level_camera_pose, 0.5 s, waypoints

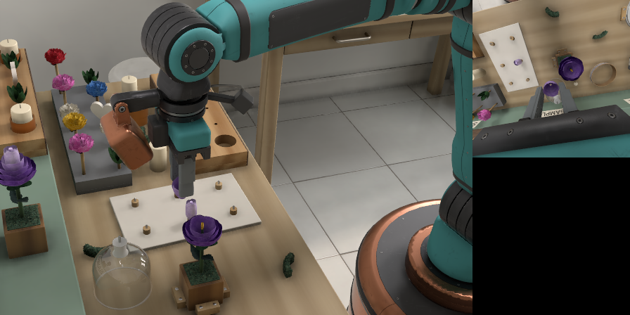R -51 639 813, 0 100 1, 36 1 -93, 30. Camera 835, 3 59 81, 100 -5 0
R487660453500600501536501407030

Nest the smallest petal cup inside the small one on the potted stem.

R495662443500600500536500407028
